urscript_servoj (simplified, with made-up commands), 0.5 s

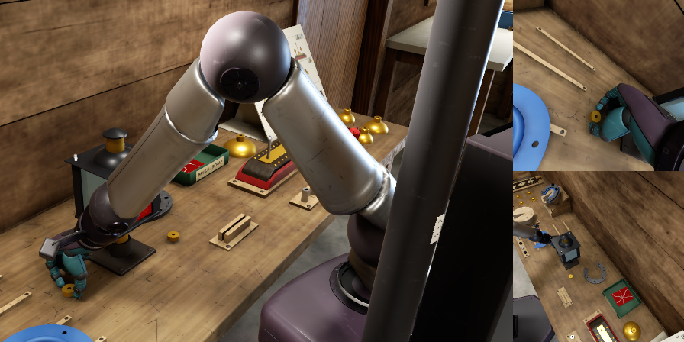R joints -68 42 -30 109 -24 1 59, 461 330 17, 0 1 -100, 96 26 0, 17, tips 15 24 124, 15 70 125, 7 43 75, -10 40 66, -21 39 60. Torso joints 646. Camera -295 596 665, 65 -60 -46, -64 -76 8
servoj([-1.1813, 0.7356, -0.5217, 1.8973, -0.4140, 0.0217, 1.0233])
rq_move(210)
set_thumb([0.015, 0.024, 0.124])
set_index([0.015, 0.070, 0.125])
set_middle([0.007, 0.043, 0.075])
set_ring([-0.010, 0.040, 0.066])
set_little([-0.021, 0.039, 0.060])
set_torso([0.646])

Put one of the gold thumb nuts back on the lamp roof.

rq_move(234)
set_thumb([0.015, 0.030, 0.124])
set_index([0.015, 0.062, 0.125])
